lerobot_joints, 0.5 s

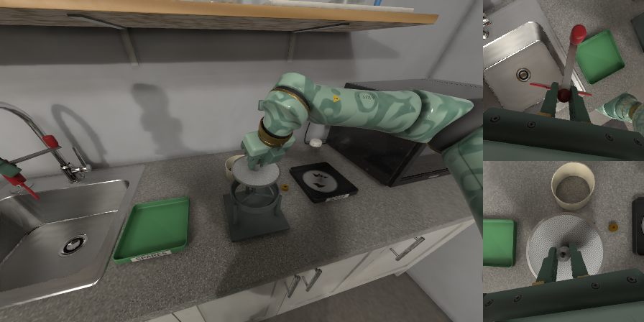R joints 112 45 -90 118 -128 99 33, 490 -152 213, 42 10 -90, 20 -98 -1, 21. L joints 118 64 -87 89 -113 114 -52, 515 368 281, 24 -23 -94, -68 -74 1, 19. Torso joints 336. Base. Head -15 35. Camera 152 -22 479, 79 -21 -58, -25 -97 0
{"right_j1.pos": 112.2, "right_j2.pos": 44.7, "right_j3.pos": -89.6, "right_j4.pos": 118.3, "right_j5.pos": -128.0, "right_j6.pos": 99.0, "right_j7.pos": 33.0, "right_grip.pos": 19, "left_j1.pos": 117.7, "left_j2.pos": 64.2, "left_j3.pos": -86.6, "left_j4.pos": 89.0, "left_j5.pos": -113.0, "left_j6.pos": 114.2, "left_j7.pos": -52.1, "left_grip.pos": 17, "t1.pos": 336.4, "forward.pos": 0.0, "left.pos": 0.0, "turn_left.pos": 0.0, "pan.pos": -14.6, "tilt.pos": 35.4}

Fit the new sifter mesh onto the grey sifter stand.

{"right_j1.pos": 110.9, "right_j2.pos": 45.0, "right_j3.pos": -90.0, "right_j4.pos": 119.2, "right_j5.pos": -129.2, "right_j6.pos": 98.1, "right_j7.pos": 34.1, "right_grip.pos": 0, "left_j1.pos": 117.8, "left_j2.pos": 64.3, "left_j3.pos": -86.6, "left_j4.pos": 89.1, "left_j5.pos": -113.0, "left_j6.pos": 114.2, "left_j7.pos": -52.0, "left_grip.pos": 0, "t1.pos": 336.4, "forward.pos": 0.0, "left.pos": 0.1, "turn_left.pos": 0.0, "pan.pos": -14.6, "tilt.pos": 35.5}
